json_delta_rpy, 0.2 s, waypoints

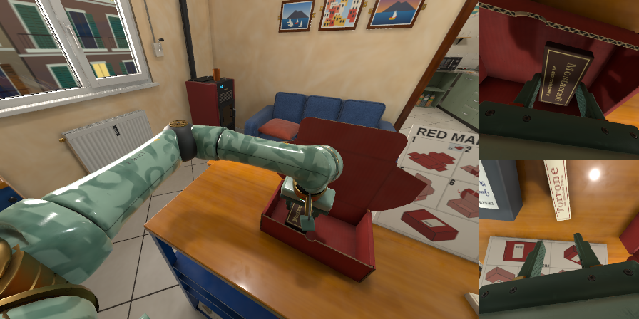R 497 -343 148, 31 5 -95, -32 95 -6, 49. L 525 49 55, 30 -1 -96, -1 100 -1, 57. Base. Head 31 35. Camera 181 46 438, 70 43 -57, 52 -85 0

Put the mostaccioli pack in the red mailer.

{"right": {"rotation": {"roll": 0.2, "pitch": 0.1, "yaw": 0.0}}, "left": {"position": {"x": 0.5, "y": -0.5, "z": -25.6}, "rotation": {"roll": -0.2, "pitch": -0.2, "yaw": -0.6}, "grip": 0.47}, "base": {"forward": 0.1, "left": -0.2, "turn_left": 0.0}}
